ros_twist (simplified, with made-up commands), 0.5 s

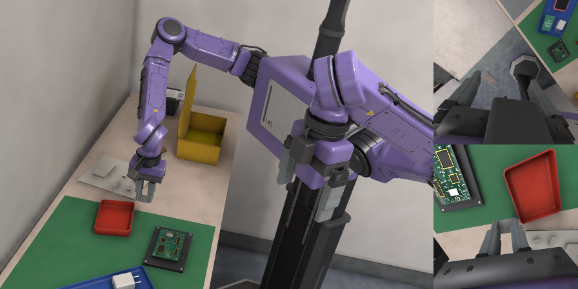R 467 -128 83, -1 -2 -100, 79 -62 0, 23. L 427 402 475, 0 0 -100, 0 -100 0, 94. Base. Camera 922 831 918, -49 -70 -51, -86 49 15

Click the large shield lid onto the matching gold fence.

right_twist: {linear: {x: 0.015, y: 0.237, z: -0.060}, angular: {x: 0.00, y: 0.00, z: 0.02}}
right_gripper: {position: 0.000}
left_twist: {linear: {x: 0.000, y: 0.000, z: 0.000}, angular: {x: 0.00, y: 0.00, z: 0.00}}
left_gripper: {position: 0.094}
cmd_vel: {linear: {x: 0.000, y: 0.000}, angular: {z: 0.000}}
